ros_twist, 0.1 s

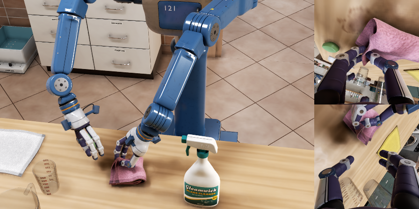R 714 -195 109, 37 45 -81, 52 62 59, 60, tips 0 -39 146, 12 38 146, -12 38 146. L 675 -118 40, 6 -54 -84, 82 51 -27, 0, tips 0 6 145, 12 -9 149, -12 -13 145. Camera 1586 227 1113, -73 -17 -66, -19 98 -5

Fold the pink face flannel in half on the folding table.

right_twist: {linear: {x: 0.000, y: 0.000, z: 0.000}, angular: {x: 0.00, y: 0.00, z: 0.00}}
right_gripper: {position: 0.060}
right_thumb: {thumb_x: 0.000, thumb_y: 0.000, thumb_z: 0.000}
right_index: {index_x: 0.000, index_y: 0.000, index_z: 0.000}
right_middle: {middle_x: 0.000, middle_y: 0.000, middle_z: 0.000}
left_twist: {linear: {x: -0.005, y: 0.001, z: 0.009}, angular: {x: -0.11, y: -0.03, z: 0.00}}
left_gripper: {position: 0.000}
left_thumb: {thumb_x: 0.000, thumb_y: 0.130, thumb_z: 0.030}
left_index: {index_x: 0.000, index_y: -0.130, index_z: 0.030}
left_middle: {middle_x: 0.000, middle_y: -0.076, middle_z: 0.009}
